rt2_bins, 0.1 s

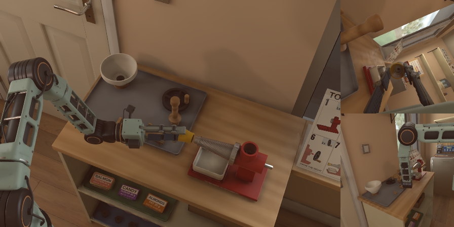R 583 12 140, 71 -71 4, -12 -7 99, 44. Base. Camera 73 -529 1346, 37 43 -83, 75 -66 0

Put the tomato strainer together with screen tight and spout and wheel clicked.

0 128 127 128 123 139 128 191 128 128 128
